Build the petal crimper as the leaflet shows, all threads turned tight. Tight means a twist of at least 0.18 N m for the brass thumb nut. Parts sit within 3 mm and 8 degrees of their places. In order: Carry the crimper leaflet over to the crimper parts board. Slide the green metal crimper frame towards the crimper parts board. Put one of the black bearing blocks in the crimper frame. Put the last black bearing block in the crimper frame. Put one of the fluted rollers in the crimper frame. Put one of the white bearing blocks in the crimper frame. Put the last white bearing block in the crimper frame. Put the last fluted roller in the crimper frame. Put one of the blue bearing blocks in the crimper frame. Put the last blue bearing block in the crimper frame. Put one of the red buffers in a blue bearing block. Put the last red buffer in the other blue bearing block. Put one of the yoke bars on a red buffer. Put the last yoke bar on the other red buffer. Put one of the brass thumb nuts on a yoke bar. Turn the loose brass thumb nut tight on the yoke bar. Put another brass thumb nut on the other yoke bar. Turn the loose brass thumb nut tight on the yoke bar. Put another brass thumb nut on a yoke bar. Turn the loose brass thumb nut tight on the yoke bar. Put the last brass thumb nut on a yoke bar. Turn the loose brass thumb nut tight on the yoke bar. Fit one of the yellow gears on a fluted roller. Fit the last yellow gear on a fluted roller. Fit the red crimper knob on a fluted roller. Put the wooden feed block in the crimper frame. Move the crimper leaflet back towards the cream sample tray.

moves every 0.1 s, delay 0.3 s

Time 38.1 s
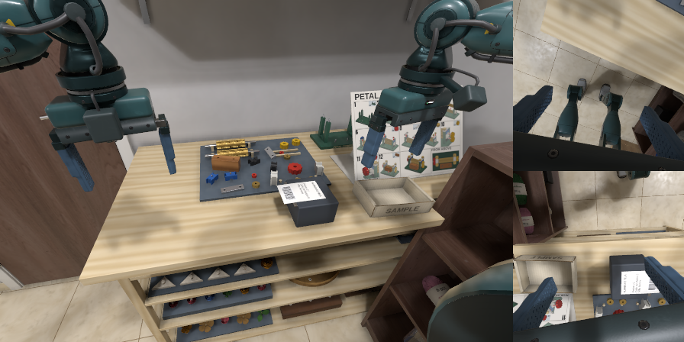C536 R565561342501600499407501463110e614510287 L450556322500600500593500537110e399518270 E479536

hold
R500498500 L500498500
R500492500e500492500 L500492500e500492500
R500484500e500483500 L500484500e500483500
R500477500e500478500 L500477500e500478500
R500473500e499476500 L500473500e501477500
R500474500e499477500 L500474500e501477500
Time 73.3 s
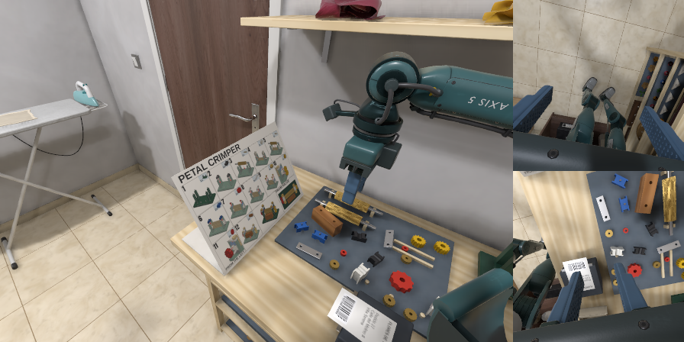C536 R547576334500600500563500578039e613530299 L393577274500600500563500578110e368537205 E479536

hold
hold
E493502
E471507
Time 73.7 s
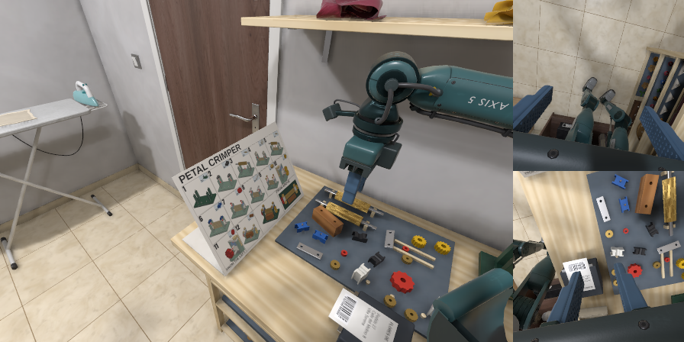C536 R547576334500600500563500578039e613530299 L393577275500600500563500578110e367537206 E479536

E443515
E424520
E426519
E449513
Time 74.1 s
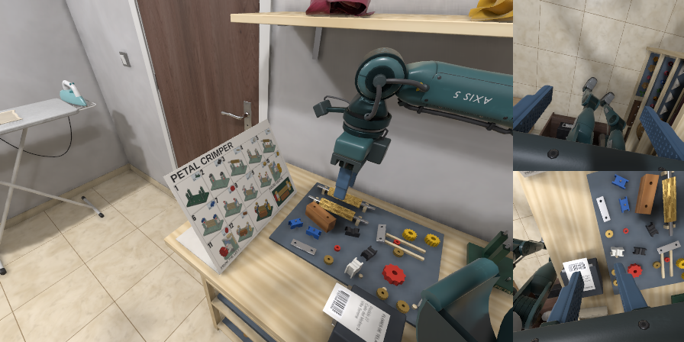C537 R540576337500600500558500582039e608530306 L390576268500600500558500581110e369536198 E475536

hold
hold
hold
hold
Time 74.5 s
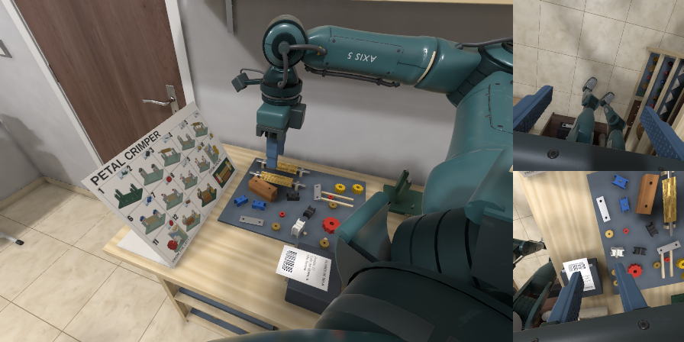C541 R508574345500600500533500594039e582528334 L384575237500600500533500594110e382535163 E459541

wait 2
R512504504
R526508510
R540512514
R549514518
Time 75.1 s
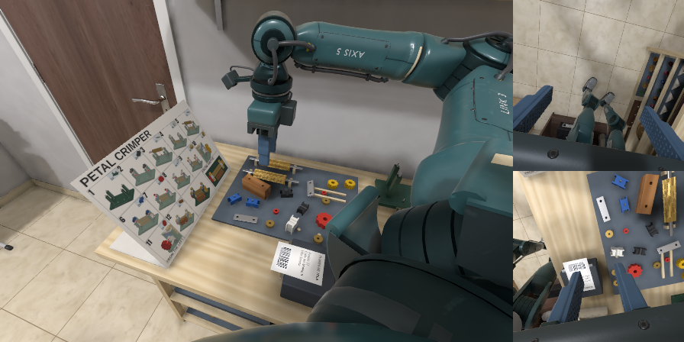C541 R506574345500600500531500595039e580528335 L383575234500600500531500595110e384535161 E458541

R553515519
R555516520
R556517520
R556517520e519525471
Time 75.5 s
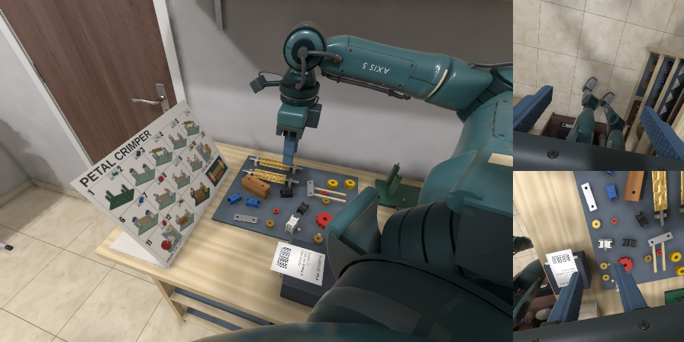C541 R521579351499600500531500595039e591537328 L383575234500600500531500595110e384535161 E458541

R555516520e515522474
R554517520e513513476
R555517520e511504480
R555516521e508501485
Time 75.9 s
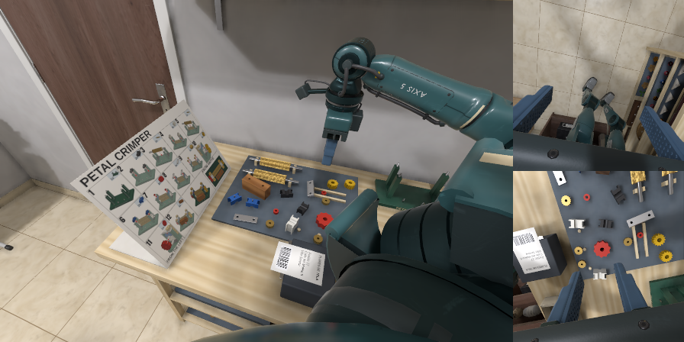C541 R545586359499600500531500595039e602549314 L383575234500600500531500595110e384535161 E458541

R555515521e505503489
R555516521e503503493
R554516521e501500498
R555516521e499499502
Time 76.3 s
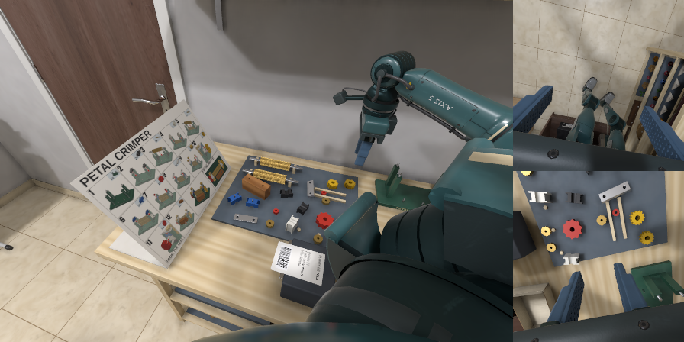C541 R565592367499600500531501595039e607552305 L383575234500600500531500595110e384535161 E458541

R555516521e497497507
R554517521e495494511
R550516520501499499500e492494518
R544515519
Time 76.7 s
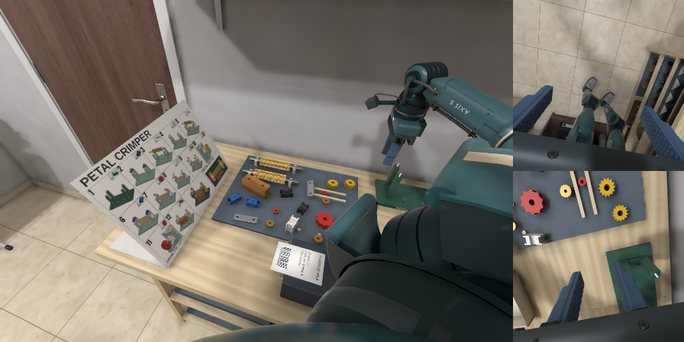C541 R592600377499600499531501595039e608553304 L383575234500600500531500595110e384535161 E458541

R529515514
R515515508
R505510504
hold
